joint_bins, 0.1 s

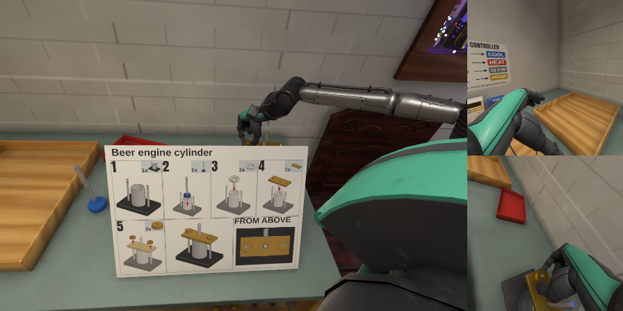R joints 68 93 -76 104 77 -42 18, 473 -467 142, -2 -1 -100, 100 -1 -2, 12, tips 15 27 124, 16 65 125, 7 44 69, -10 41 62, -22 41 56. L joints -9 10 12 137 20 -50 36, 485 249 204, 61 -41 -67, -78 -48 -41, 96, tips 15 12 123, 21 -106 124, 4 -106 125, -13 -107 122, -28 -104 102. Torso joints 273. Base. Head -41 37. Camera 107 -57 555, 54 -53 -66, -65 -75 6

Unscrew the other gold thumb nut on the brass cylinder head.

128 128 128 128 128 128 128 0 125 129 129 129 127 128 128 128 128 128 128 128 128 128 128 128 128 128 128 128 128 128 255 128 128 128 128 128 128 128 128 128 128 128 128 128 128 128 128 128 128 128 128 128
